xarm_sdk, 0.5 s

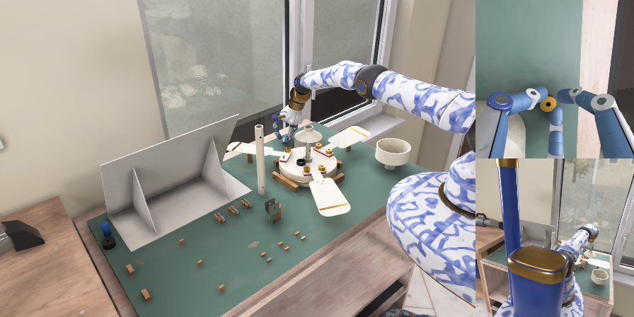R 776 -45 43, 28 16 -95, 84 -51 16, 17, tips 0 -19 146, 11 6 143, -15 11 145. Base. Camera -175 802 733, 72 -47 -52, -58 -81 -8
arm.set_servo_cartesian([776.3, -44.7, 43.5, 170.1, -16.3, 61.5])
arm.set_gripper_position(103)
arm.move_thumb(0.0, -19.0, 145.7)
arm.move_index(11.1, 6.1, 143.3)
arm.move_middle(-14.9, 10.6, 145.5)
base.move(0.0, 0.0, 0.0)

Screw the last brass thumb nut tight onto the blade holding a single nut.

arm.set_servo_cartesian([750.4, -19.7, 87.4, 171.0, -15.6, 70.3])
arm.set_gripper_position(13)
arm.move_thumb(0.0, -14.2, 143.9)
arm.move_index(10.7, 5.8, 143.3)
arm.move_middle(-9.8, 4.5, 143.4)
base.move(0.0, 0.1, 0.0)
